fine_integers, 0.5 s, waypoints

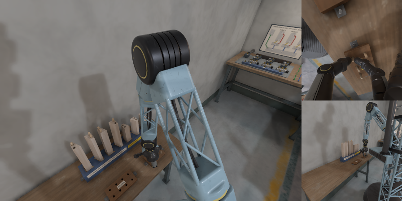R 462 126 41, 8 -8 -99, 98 18 7, 6, tips 0 -12 176, 30 125 157, 0 17 178, -30 125 157. Base. Camera 25 192 908, 76 -10 -64, -13 -99 0
46238,12635,4119,19447,23222,-92,595,0,-1211,17566,3034,12465,15698,0,1715,17826,-3034,12470,15678,0,0,0

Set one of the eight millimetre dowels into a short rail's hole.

46111,12743,5312,19431,23206,-83,0,0,-1070,17476,3034,11853,16211,0,1135,17629,-3034,11625,16386,11,2,-1
